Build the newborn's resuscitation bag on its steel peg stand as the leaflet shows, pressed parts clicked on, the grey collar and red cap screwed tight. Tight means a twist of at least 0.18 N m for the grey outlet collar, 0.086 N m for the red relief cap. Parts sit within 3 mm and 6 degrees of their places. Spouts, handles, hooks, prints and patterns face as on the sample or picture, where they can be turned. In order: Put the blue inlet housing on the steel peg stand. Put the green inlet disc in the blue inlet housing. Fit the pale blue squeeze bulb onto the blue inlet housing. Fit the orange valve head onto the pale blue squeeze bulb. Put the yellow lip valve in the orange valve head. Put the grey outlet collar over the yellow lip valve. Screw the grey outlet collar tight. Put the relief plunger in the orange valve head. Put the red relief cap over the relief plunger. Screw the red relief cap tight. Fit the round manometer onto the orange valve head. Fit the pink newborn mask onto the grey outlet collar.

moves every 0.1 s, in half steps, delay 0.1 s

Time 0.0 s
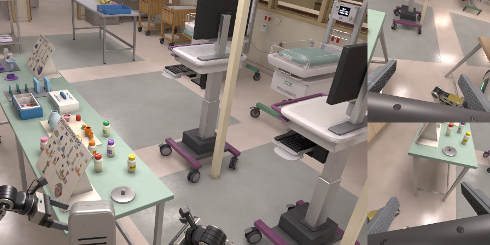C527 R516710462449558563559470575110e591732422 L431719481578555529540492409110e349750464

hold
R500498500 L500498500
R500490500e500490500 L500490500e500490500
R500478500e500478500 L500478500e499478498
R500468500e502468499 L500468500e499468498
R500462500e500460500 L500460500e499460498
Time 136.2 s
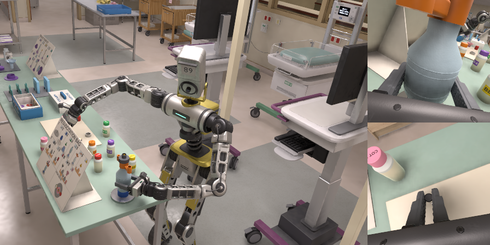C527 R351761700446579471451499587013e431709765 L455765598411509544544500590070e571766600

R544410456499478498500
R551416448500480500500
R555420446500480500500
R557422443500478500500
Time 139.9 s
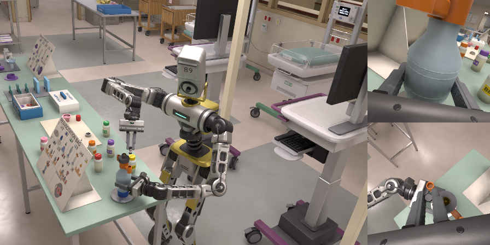C527 R467719591505579439400500492013e427684685 L455765598410509544544500590070e571766600

R504540456
R503538468
R501534484
R500528496
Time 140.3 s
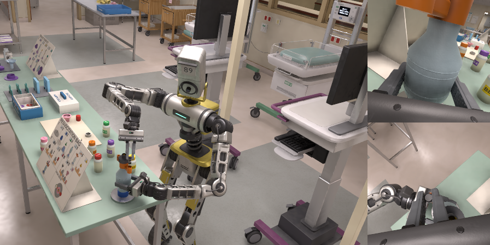C527 R467728583505580440400500492013e429689679 L455765598411509544544500590070e571766600

R500522500
R500518500
R500518500
R500512500
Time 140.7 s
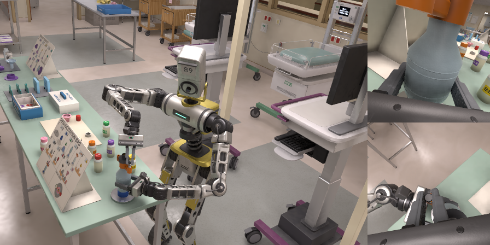C527 R467732583505579439400500492013e429691679 L455765598411509544544500590070e571766600

hold
hold
R500500500500500500516
hold
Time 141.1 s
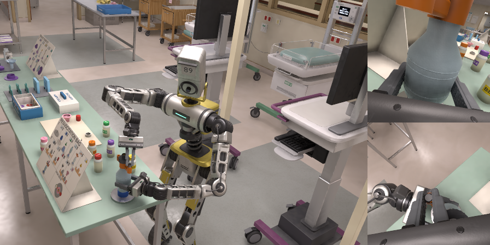C527 R467734583505579439400500492014e428691679 L455765598411509544544500590070e571766600

hold
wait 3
R499480512500502500516
R494458525500504500500
R473442541500512500500
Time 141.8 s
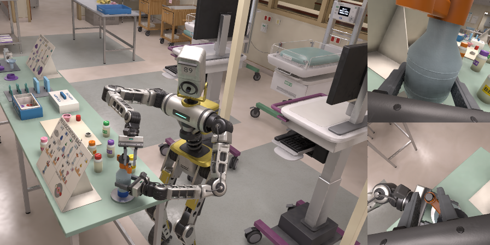C527 R467731585504579439400500493045e428689681 L455765598411509544544500590070e571766600

R452436553500520500500
R440436561500524500500e483466563
R435438561500526500500e486466566
R432442562502526499500
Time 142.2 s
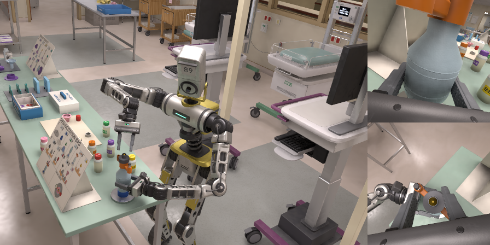C527 R456717597495579439400500508045e424682695 L455765598411509544544500590070e571766600

R430446563502524499500
R431454569500524500500
R433464575500526500500
R435476583501526502500
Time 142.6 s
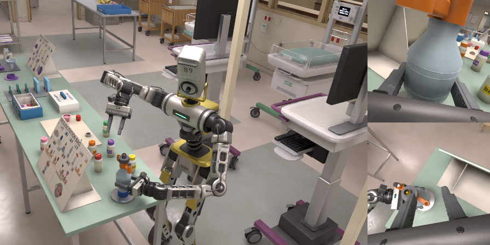C527 R441706612484579441404500527045e421680710 L455765598411509544544500590070e571766600

R436486586501526502500
R438496590500526500500e496514583
R441504593502526499500e501518583
R444510594502524499500e504526580
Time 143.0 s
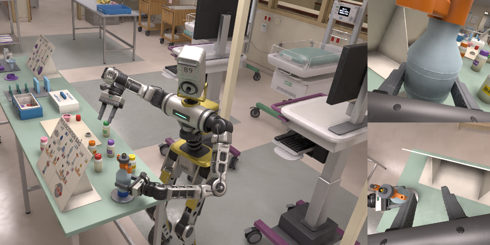C527 R427703631472579445411500546045e420683728 L455765598411509544544500590070e571766600

R446514593500524500500
R449518594500526500500
R452522597503526501500
R454526596503526501500
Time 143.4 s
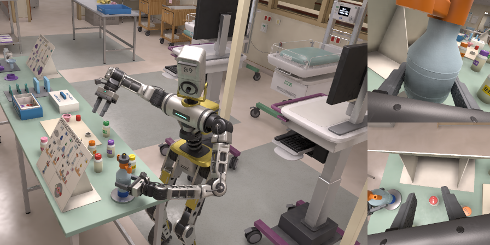C527 R415707652462579452422501562045e422692746 L455765598411509544544500590070e571766600

R454528596500526500500
R456530595500526500500
R456534595502524499500
R458536594502524499500
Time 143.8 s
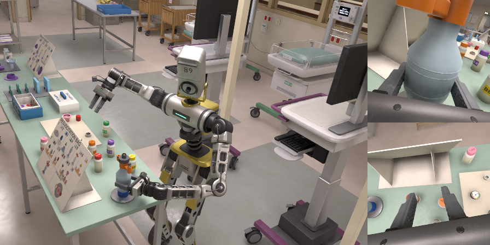C527 R404713674454579460435500576045e429704761 L455765598411509544544500590070e571766600

R458536594500526500500
R458538594501526502500
R458540594501526502500e550550543
R458540592500526500500e551548538
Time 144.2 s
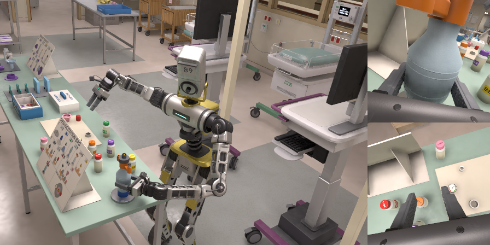C527 R394723697446579471453500588045e440715773 L455765598411509544544500590070e571766600

R460542591500526500500e551542534
R461546593502526499500e548538528
R460546591500526500500
R460548591500524500500
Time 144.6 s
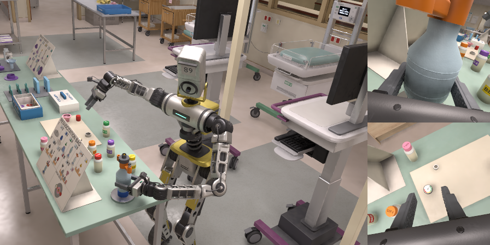C527 R386731715442579481469500595045e451724780 L455765598410509544544500590070e571766599

R460548591500524500500e546522519
R462550590500526500500e539520513
R463552587501526502500e533520509
R464554589503526501500
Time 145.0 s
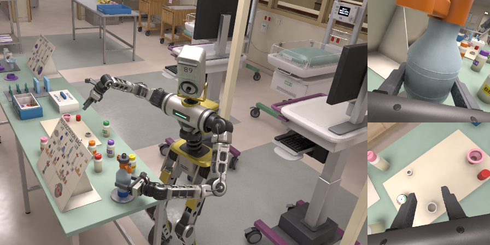C527 R376744738439579494491500600045e460729784 L455765598410509544544500590070e571766600

R463552587500526500500
R465554587500526500500e517510503
R465558587500526500500e511514499
R466558584501524502500e504508498
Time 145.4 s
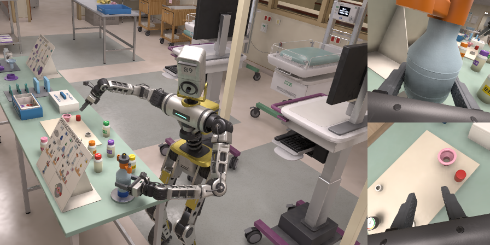C527 R369755755439579505508500600045e464731785 L455765598411509544544500590070e571766600

R469556580501524502500e499506498
R475546564500520500500e494504496
R481532546500514500500e491504495
R489516525
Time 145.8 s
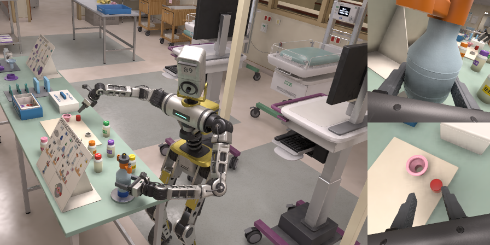C527 R362766771441579515524500597045e463732784 L455765598411509544544500590070e571766600

hold
hold
hold
R499500498500502500500
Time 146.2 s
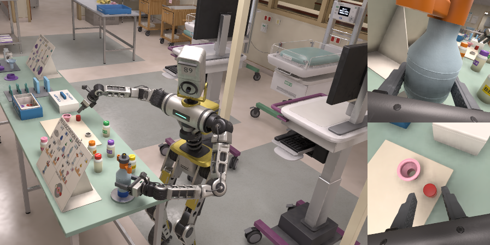C527 R361767773441579516526500597045e463732784 L455765598410509544544500590070e571766600

hold
R496508500
R488524503
R480538505
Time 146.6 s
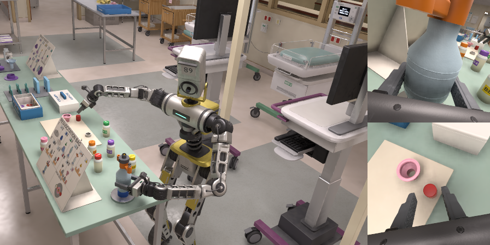C527 R360770773441579516526500596045e462732783 L455765598411509544544500590070e571766600

R478542506
R482538504
R486530504e490508492
R490520502
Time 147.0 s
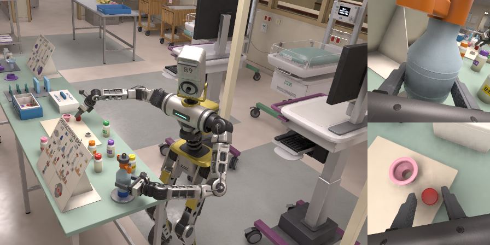C527 R356779774441579516526500596045e458732782 L455765598411509544544500590070e571766600

hold
hold
hold
R501500502500500500460
R501500502500500500460
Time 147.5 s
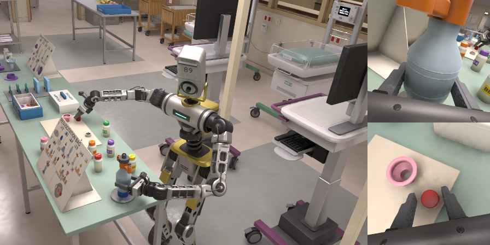C527 R355779774441579516526500596045e458733781 L455765598410509544544500590070e571766600

R500500500500500500460
R500500500500500500490
R500500500500500500490
R500500500500500500490
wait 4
R499476498500498500500
R502448495500494500500
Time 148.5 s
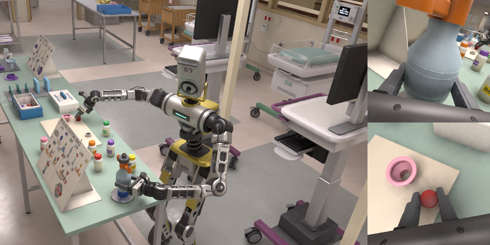C527 R355779774441579516526500596029e458732782 L455765598411509544544500590070e571766600

R512428474500486500500e510490508
R524420452500478500500e515496509
R531416437500474500500e512494508
R533418432500472500500e505488506
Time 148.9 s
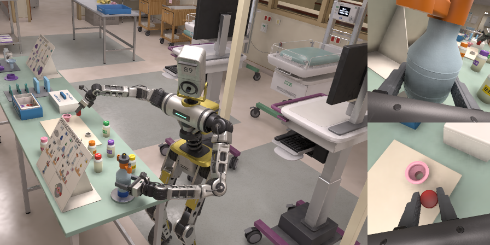C527 R359762767439579508514500599029e461730784 L455765598410509544544500590070e571766600

R534420430500472500500e502492504
R535422427500472500500e494490501
R537424423499472498500e488490499
R541430422499472498500e482490495
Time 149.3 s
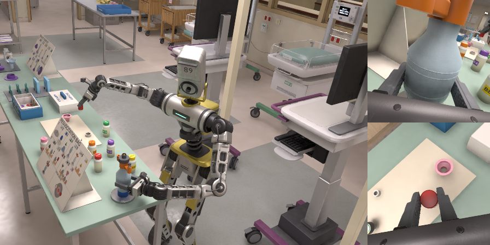C527 R367744751439579496493500600029e460728784 L455765598411509544544500590070e571766600

R544438418500472500500e479490492
R548444414500472500500e476488491
R551452410500472500500e473490488
R552460408499472498500
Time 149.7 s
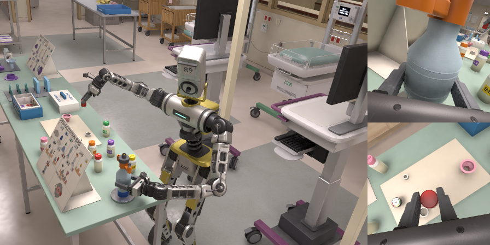C527 R378731733441579483472499596029e455726782 L455765598411509544544500590070e571766600

R554466407499472498500
R556470406500472500500
R558474405498472501500e466480483
R560478404497472499500e461480478
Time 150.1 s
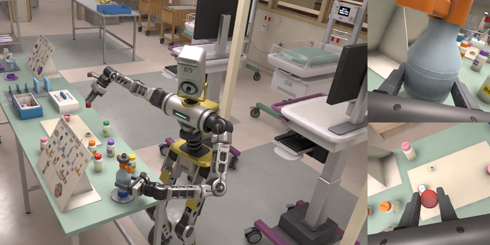C527 R390724712446579471452499588029e448721779 L455765598410509544544500590070e571766600

R560482404499472498500e456470472
R561486404500472500500e455466470
R562490405500472500500e456464465
R562490405499472498500
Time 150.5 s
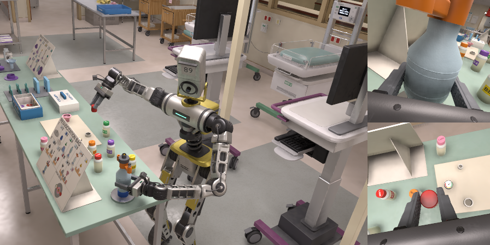C527 R404720691453579460434499576029e438714772 L455765598410509544544500590070e571766600

R562490405499472498500
R562494405500472500500
R561494404498472501500
R561494404497472499500
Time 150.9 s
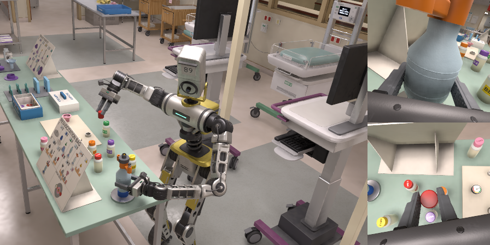C527 R418718670463579452420499560029e428703760 L455765598410509544544500590070e571766600

R562496405499472498500
R562496405500472500500e468450420
R562496405498472501500e477450416
R563496407498474501500
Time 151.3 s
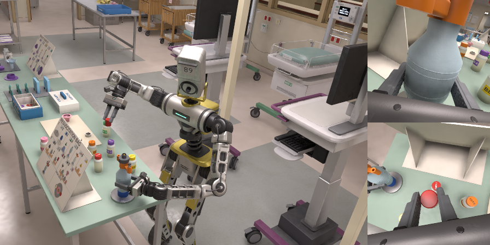C527 R432717649475579445409500541029e420692741 L455765598410509544544500590070e571766600

R560496406500474500500
R560498406500472500500
R562498405497472499500
R562498405497472499500e506478407
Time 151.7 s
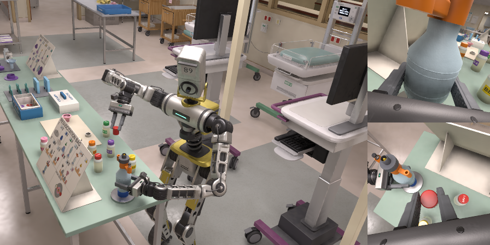C527 R448717625488579440402500519029e419685720 L455765598410509544544500590070e571766600

R560500406498472501500e512480406
R559502409498474501500e516488409
R552502421500476500500
R541500435500480500500
